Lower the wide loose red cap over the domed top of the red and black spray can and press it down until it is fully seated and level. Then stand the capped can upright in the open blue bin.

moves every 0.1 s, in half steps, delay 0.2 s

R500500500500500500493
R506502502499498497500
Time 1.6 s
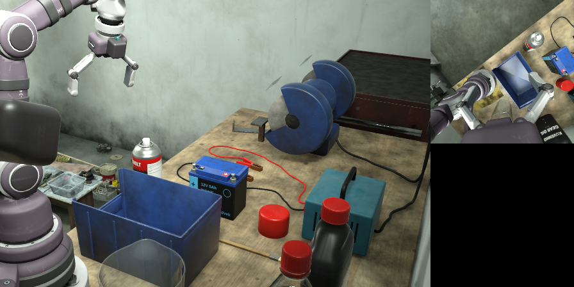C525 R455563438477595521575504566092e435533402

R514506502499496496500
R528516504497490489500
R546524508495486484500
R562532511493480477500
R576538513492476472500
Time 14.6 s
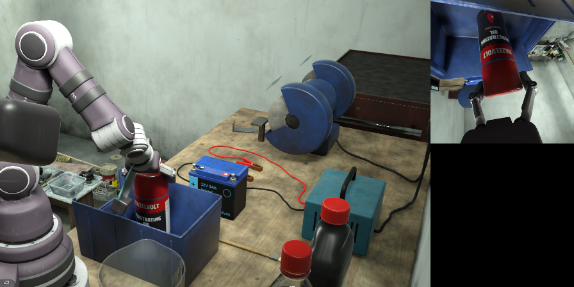C525 R474604435503571571400500504065e447535400

R501488498
R499478496
R499456489
R499436483
R500424479
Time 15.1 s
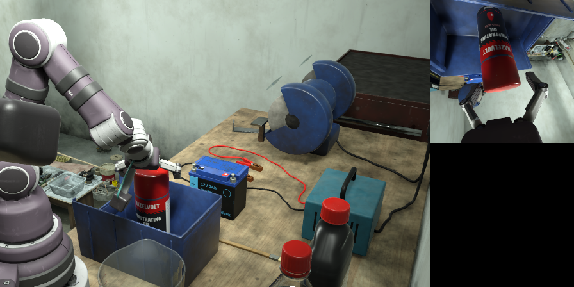C525 R474601435503571571400500504085e445535399

R500422481
R498436485
R499454489
R500476494
hold
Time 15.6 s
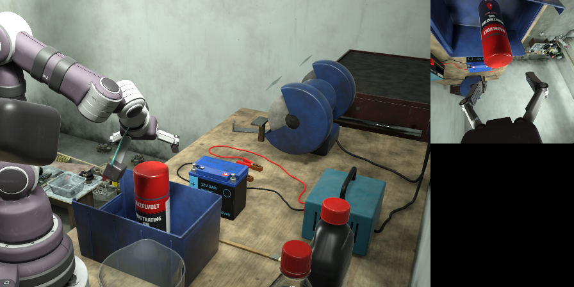C525 R474586431503571570400500504085e435533395

hold
hold
hold
hold
hold
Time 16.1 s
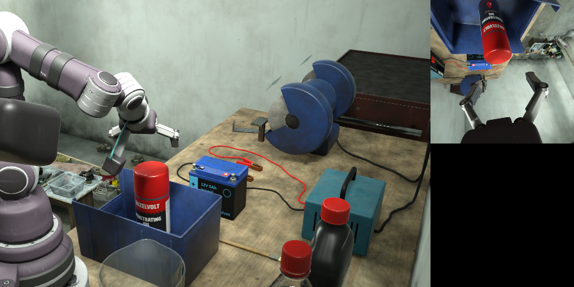C525 R474584430503571571400500504085e435533395

hold
hold
hold
hold
hold
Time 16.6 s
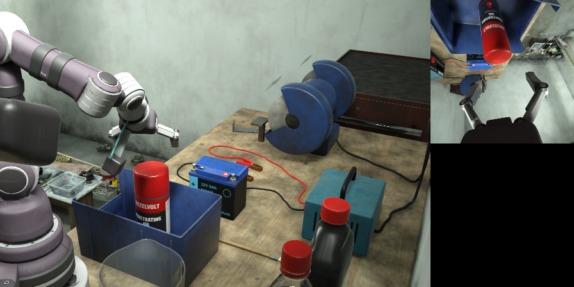C525 R474584430503571571400500504085e435533395

done
